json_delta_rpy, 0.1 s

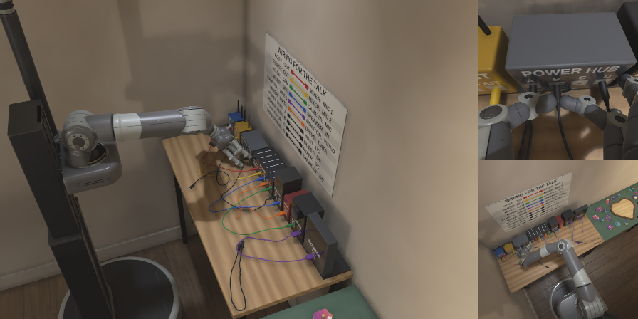R 739 239 44, 70 -5 -71, -10 -99 -2, 4, tips 0 -15 158, 30 95 176, 0 12 162, -30 96 176. Base. Camera 155 -1349 1382, 26 72 -64, 94 -35 -1

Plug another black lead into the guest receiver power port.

{"arm": {"position": {"x": 0.5, "y": 0.6, "z": -1.0}, "grip": 0.00}}
